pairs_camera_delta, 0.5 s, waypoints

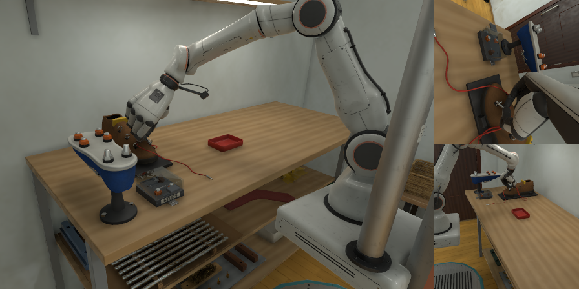R -248 -22 986, -45 66 60, -37 48 -80, 0, tips 24 57 155, 26 74 157, 9 62 96, -14 59 85, -30 57 77. Base. Camera 445, 4 -93 -37

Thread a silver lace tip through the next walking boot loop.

position x=+2 y=+2 z=+1 rotation rx=-0.1 ry=+0.1 rz=+0.0 thumb thumb_x=+0 thumb_y=+3 thumb_z=-2 index index_x=+0 index_y=-3 index_z=-1 middle middle_x=+0 middle_y=+0 middle_z=+1 ring ring_x=+0 ring_y=+1 ring_z=-1 little little_x=+1 little_y=+0 little_z=+0 | base forward=+0 left=+0 turn_left=+0.0
